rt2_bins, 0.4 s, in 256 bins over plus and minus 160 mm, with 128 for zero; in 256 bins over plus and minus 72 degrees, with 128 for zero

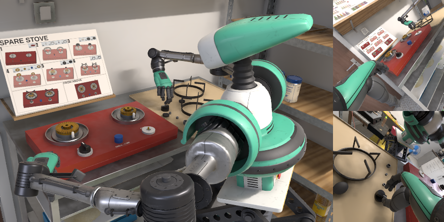R 513 -393 58, 1 1 -100, -81 59 0, 25, tips 15 27 124, 23 67 125, 6 67 125, -10 41 66, -22 39 59. L 479 382 120, 23 -32 -92, -52 76 -39, 90, tips 15 6 125, 21 -99 126, 4 -99 125, -12 -100 122, -28 -99 104. Base. Camera -115 938 729, 38 -81 -44, -89 -44 5

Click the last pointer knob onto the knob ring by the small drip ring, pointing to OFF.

0 128 128 126 128 128 129 191 128 128 128 128 128 128 128 128 128 128 128 128 128 128 128 128 128 128 128 128 128 16 128 128 128 128 128 128 128 128 128 128 128 128 128 128 128 128 128 128
